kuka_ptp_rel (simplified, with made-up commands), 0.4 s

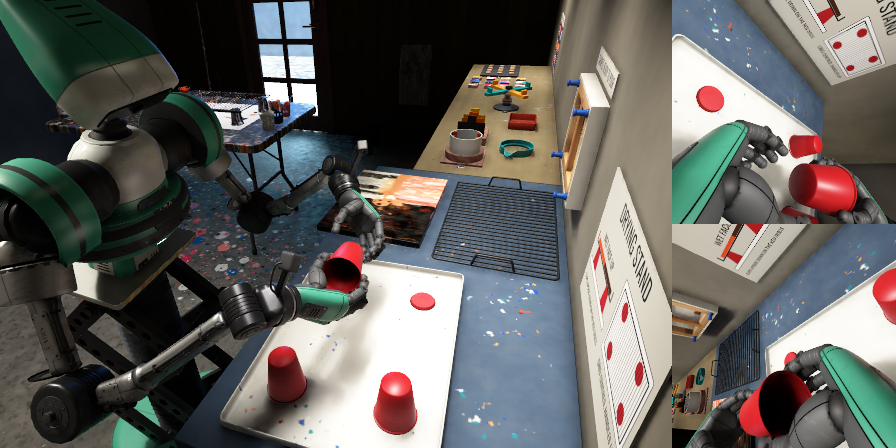R joints 28 26 -13 113 69 -64 83, 522 -39 1006, -5 100 -8, 85 0 -53, 62, tips 15 8 125, 21 86 126, 4 85 126, -12 81 122, -28 82 109. L joints 24 17 -3 115 65 -75 78, 514 63 1004, -3 -99 -10, -85 -2 53, 68, tips 15 -5 124, 21 -88 125, 4 -88 125, -12 -89 122, -28 -90 109. Torso joints 229. Base. Camera 723 -619 1480, -29 80 -52, 95 31 -5

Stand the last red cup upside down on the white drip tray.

R: PTP_REL {A1 -2.56, A2 -1.45, A3 0.70, A4 1.18, A5 -0.49, A6 2.06, A7 3.29}
R: GRIP(47.3)
L: PTP_REL {A1 -1.54, A2 -2.01, A3 0.74, A4 -0.46, A5 0.45, A6 2.15, A7 1.86}
L: GRIP(68.3)
